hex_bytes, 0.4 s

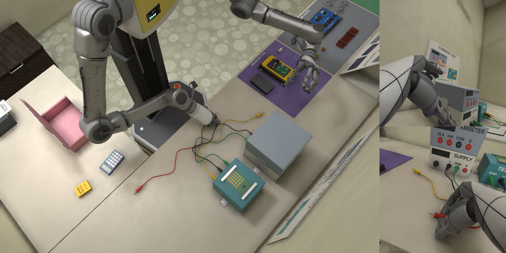R 19 1232 610, 29 91 29, 71 0 -70, 0, tips 18 39 121, 19 61 122, 7 47 70, -11 45 62. L 354 1067 666, -64 30 -71, -38 67 63, 104, tips 9 10 133, 25 -112 135, 6 -113 135, -11 -113 131. Camera 1234, -6 91 42, 100 7 0

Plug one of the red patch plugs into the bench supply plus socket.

91E7D25F67977FD9B6FFF7F77B183A7EB8598458018117E78008077F47FD7FD805800800800000800800800800800800800800800800800800
